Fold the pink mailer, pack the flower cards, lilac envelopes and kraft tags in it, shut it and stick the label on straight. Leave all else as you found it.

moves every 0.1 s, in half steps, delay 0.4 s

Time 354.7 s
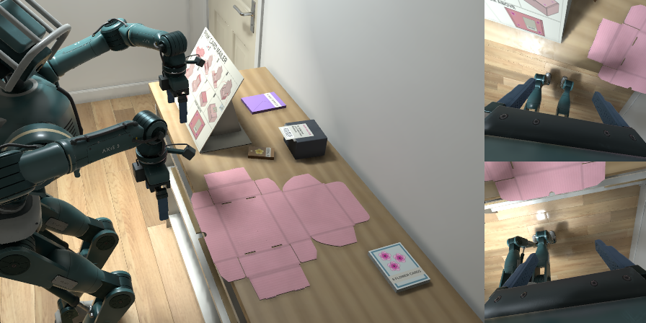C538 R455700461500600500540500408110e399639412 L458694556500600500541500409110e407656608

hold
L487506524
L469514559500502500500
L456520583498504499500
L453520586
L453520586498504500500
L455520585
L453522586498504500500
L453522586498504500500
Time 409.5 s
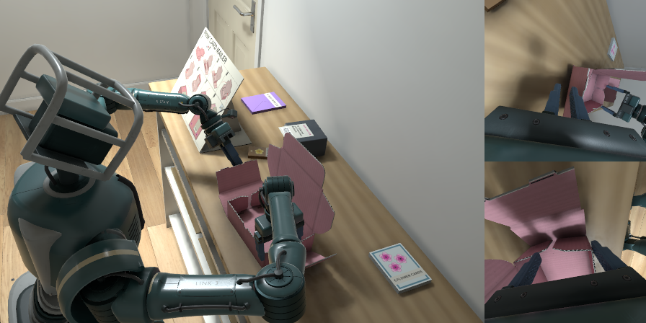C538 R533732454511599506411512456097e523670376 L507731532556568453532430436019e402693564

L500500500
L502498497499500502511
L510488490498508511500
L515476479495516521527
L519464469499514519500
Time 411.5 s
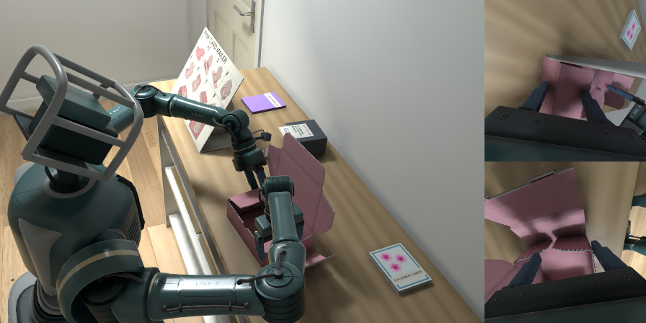C538 R533732454511599506411512456097e523671376 L523728503535586464541451423059e436684555

L499528504533500515500
L498538506529500515481
L496542509523500513500
L496538509518500510500e520496482
L498528506510500507500
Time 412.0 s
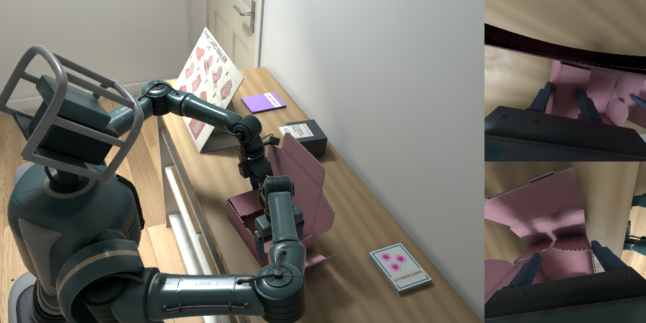C538 R533732454511599505411512456097e523671376 L523731504521598492546483413046e448677548

L499512504503500502500
L501504503
hold
L501504503502500497496
L501504506512500479500
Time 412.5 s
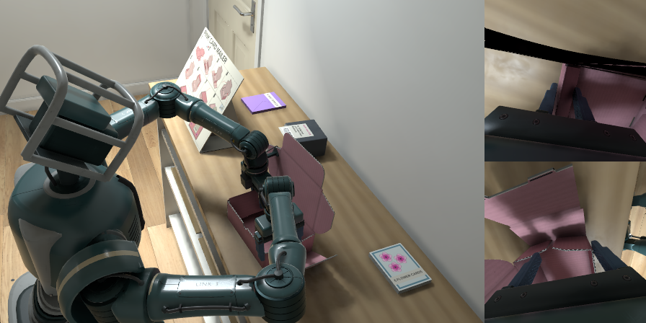C538 R533732454511599506411512456097e523671376 L522738506513599506547499412031e452676543

L499504509523500460494
L499502509530500450500
L497502508528500452494
L496508509518500466500
L496512509509500484494
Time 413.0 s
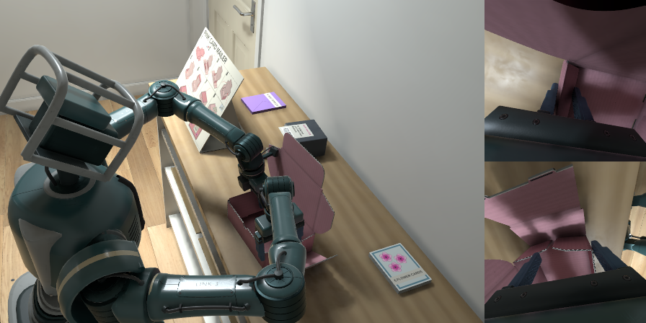C538 R533732454511599506411512456097e523671376 L522738506529595514547499412026e449675546

L496514509
L497512508499498502494
L497512508
L497510508501500503494
hold
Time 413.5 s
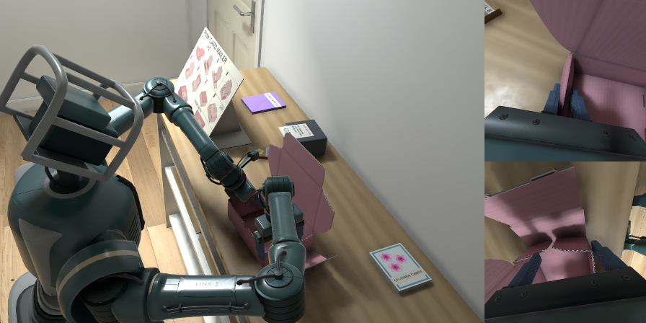C538 R533732454511599506411513456097e523671376 L521738507553580528546500411019e446675548

hold
L498508506501498503495
L498510506501498503495
L497522505501500503504
L496536502
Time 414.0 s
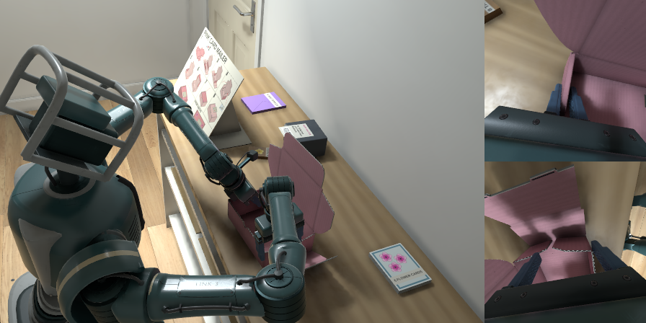C538 R533732454511599506411513456097e523671376 L521738507553580527546500411015e446676549

L494548501501500503504
L494550498498500503504
L494548498498500503504
hold
hold
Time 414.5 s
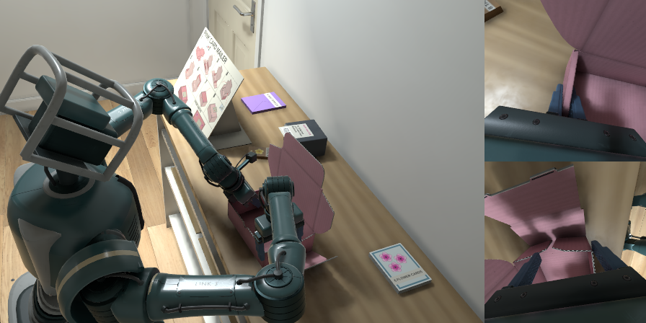C538 R533732454511599506411513456097e523671376 L521741508553580529547501412010e446677549

hold
hold
hold
hold
hold
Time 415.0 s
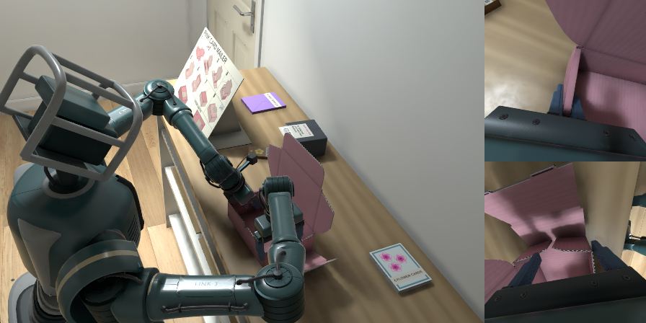C538 R533732454511599506411513456097e523671376 L520742508551581528547500412009e446678549

R506470499498494503507 L498542499501500498510
R513430499502484501493 L498546499501500498505
R524418500513464495500 L497546501
R535436495520448489475
R541450487523440487500 L499544502505500496500
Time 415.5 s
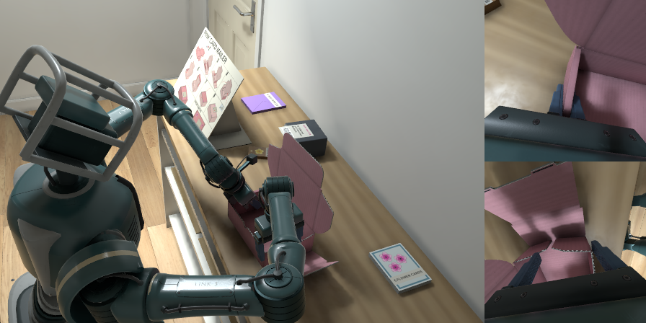C538 R533730454511599505412512454103e523670376 L520742508551581527547500412014e446678549

R542460481523438487479e486510432 L499540502
R543476469523438487500 L501526503
R541488458525440485481 L502512504
R541498448525440485500 L505508503
R540502442525438485482
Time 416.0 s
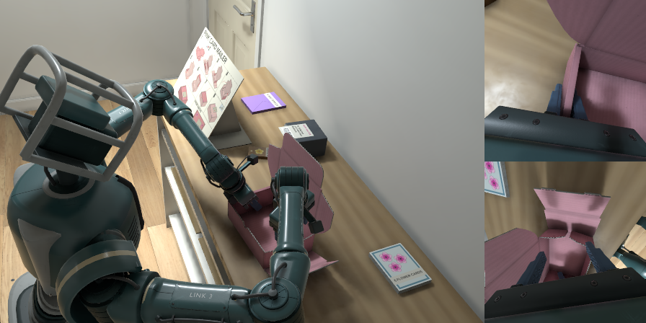C538 R541713451512595528443530424068e520669363 L520743507550583525546499411014e446678549

R541506441525438485500
R540508445523438484482
R536514452523438484500
R529522464525442485493
R520544485520460492500 L502514501
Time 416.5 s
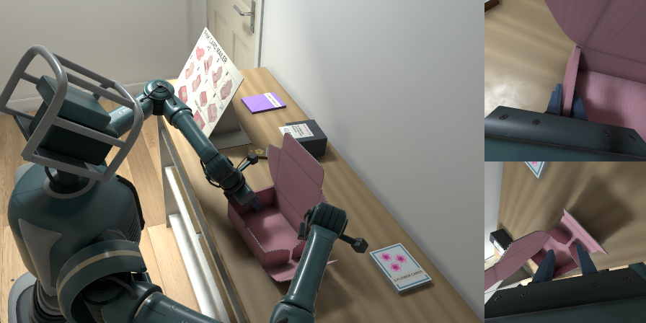C538 R552711437500585553496553415036e514678344 L520742508551582527546500411014e446677549

R510566507514480497500e504526508
R500576524509492501500e505524511
R495578535508498503500
R491578542509500504500
R490574539507502505500
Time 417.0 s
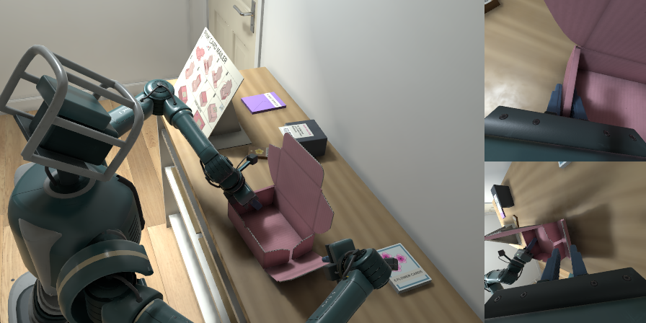C538 R558721430482574565534567433021e513686343 L520742508551582527546500411014e446677549

R495550525503502502500
hold
R497550508
hold
R497550508488500499505
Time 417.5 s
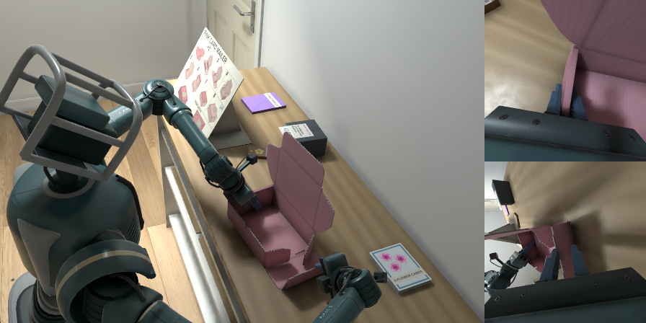C538 R556733438480566572532574441025e514693346 L520742508551581527547500412015e446677549

R498550506
hold
hold
hold
R502478497489502488497
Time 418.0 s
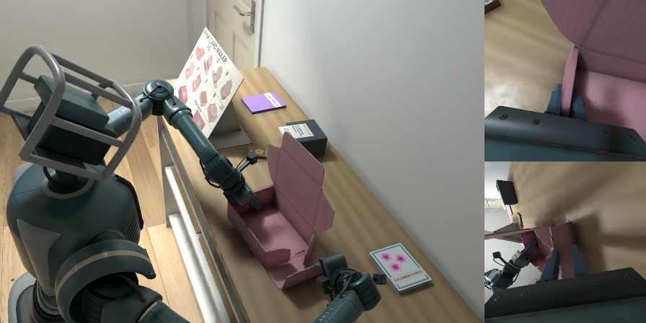C538 R556737438479567571532574440020e514695346 L520742508551581527547500412015e446677549

R505454493481506478492
R509436497477508470500
R511436505473508465496
R511442530468510458500
R510458553464512453495e525444551
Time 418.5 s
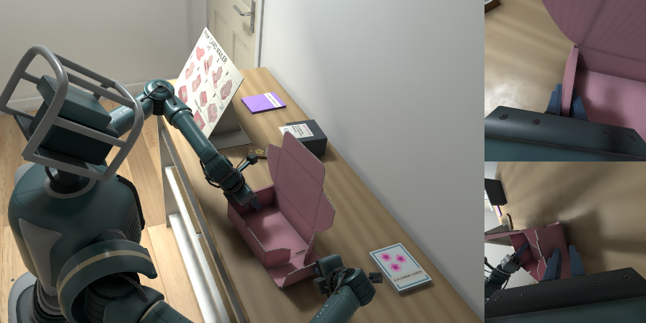C538 R556734438487574566537565433011e514691345 L520742508551582527547500411014e446677549

R507488571466512455500
R503522573471512461500
R502562550483508476500
R499584519
R481578504
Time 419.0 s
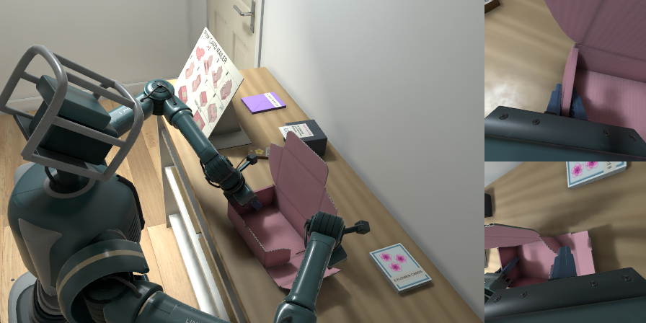C538 R559721448525588541548526416000e519678355 L520742508551582527547500412014e446677549

R457554507
R444528525500500500500
R443512544
R457508563
R476504573
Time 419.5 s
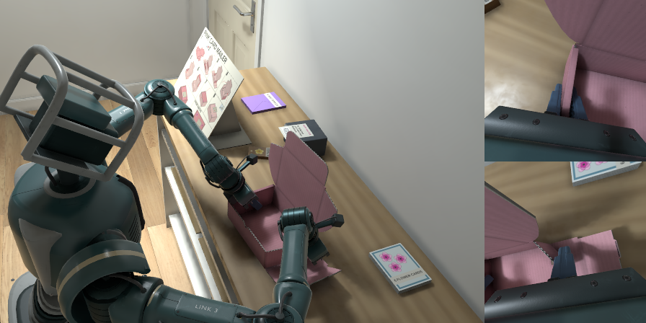C538 R554737455536587533547514413000e522682363 L520742508551582527547500412015e446677549

R498502569
R510500556
R510500531
hold
R503502502
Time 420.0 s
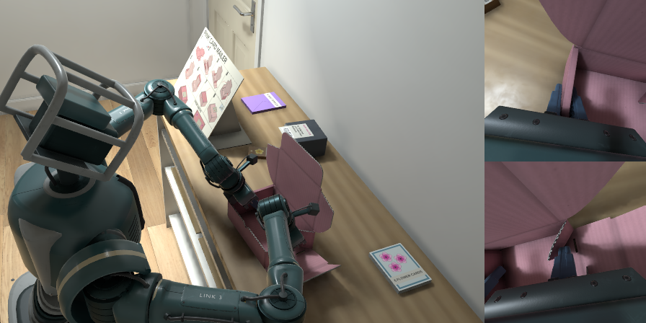C538 R545739471536587533547514413000e525683378 L520742508551582527547500412014e446677549

hold
hold
hold
hold
hold
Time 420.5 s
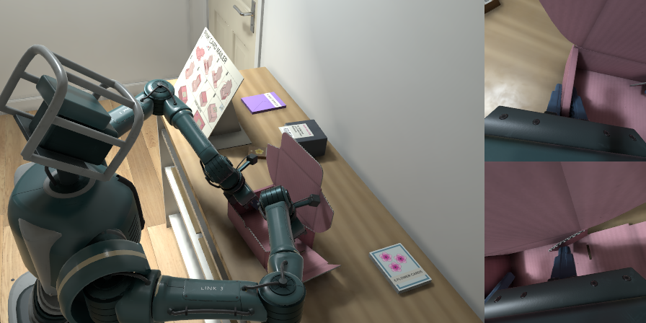C538 R546739475536587533547514413000e525683382 L520742508551582527547500412014e446677549

R504504498
R506504499
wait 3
R461496478499498512510
R426482459500494522517e496484453 Le504508498
R440446464502494526500
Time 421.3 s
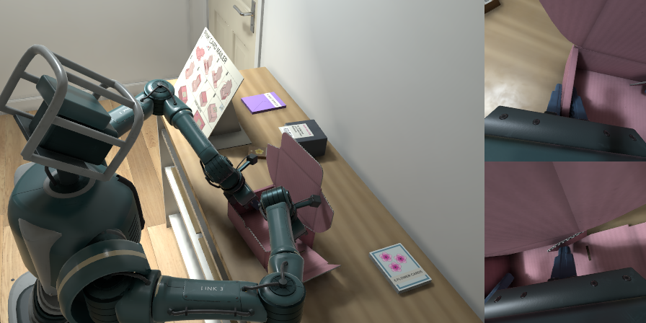C538 R547739475536587533547514413000e525683381 L520742508551582527547500412014e446677549

R475414476502494526513
R505408467502492526500
R525420449502492526508
R540442431502492526500
R548460419502492526509
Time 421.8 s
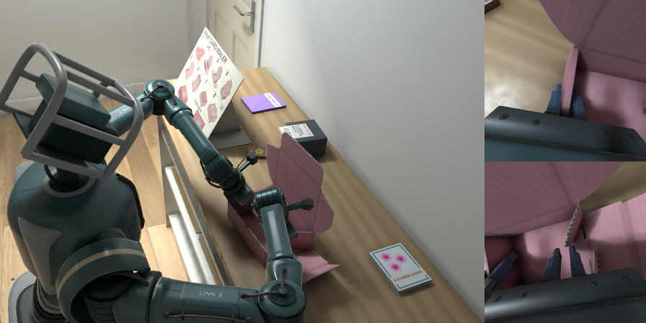C538 R536731468522591535547521415021e524678373 L520742508551582527547500412015e446677549

R553472413502494526500
R556480412500494524508
R555494409501494523500
R549506415501494520500
R530510446500496514500
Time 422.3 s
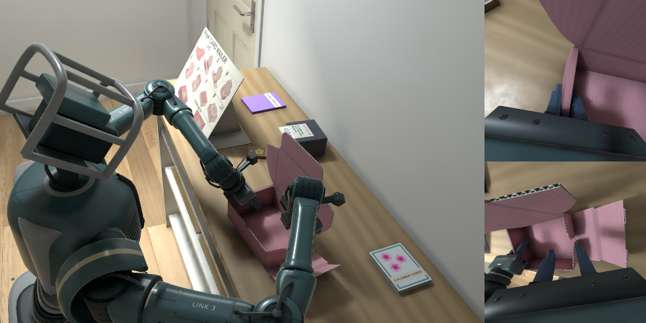C538 R544714451497593537546534418043e521677359 L520742508551582527547500412015e446677549

R511506484
hold
hold
hold
hold
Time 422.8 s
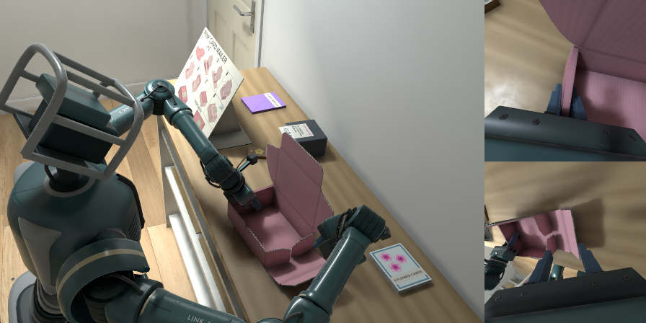C538 R555713431479590538543543421050e519679354 L520742508551582527547500412015e446677549

R519520486519504504485
R535540471539510507469
R539550464548512508500
R531546475548510508481
R521544490536508508500
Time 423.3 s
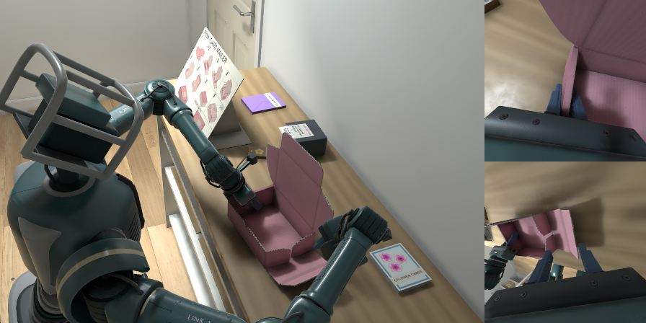C538 R556714431479588542542547423044e518681353 L520742508551582527547500412014e446677549

R511542505523504509500
R507540515519500508500e500566517
R505544518518500510500e495590525
R495552525513502509500e492584526
R486550539508502506500e490564525
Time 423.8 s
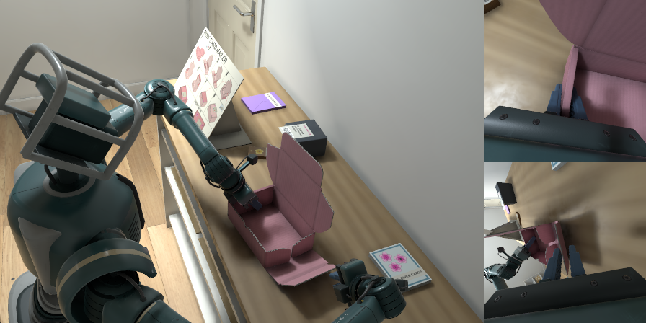C538 R563727426477566572532575442016e513692344 L520742508551582527547500412015e446677549

R480546547
R481536542502500501500
R489520524
hold
hold
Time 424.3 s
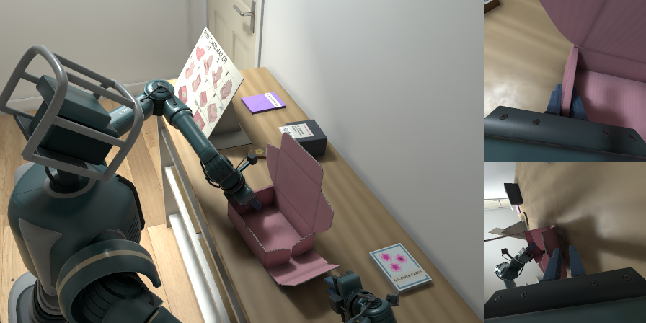C538 R560739434474556578527582450016e512711350 L520742508551582527547500412014e446678549

R497488512493500495500
R490476522486500493514
R485472529479500488500
R484476530475498487525
R482468536480498491500
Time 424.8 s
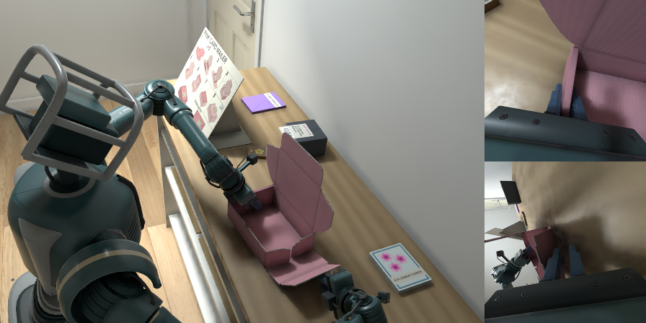C538 R558740438474557578528581449016e512712351 L520742508551582527547500412014e446678549

R479460541487500494522
R475464546
R474470552500500500513
R470484557505500503500
R469494559507500505500
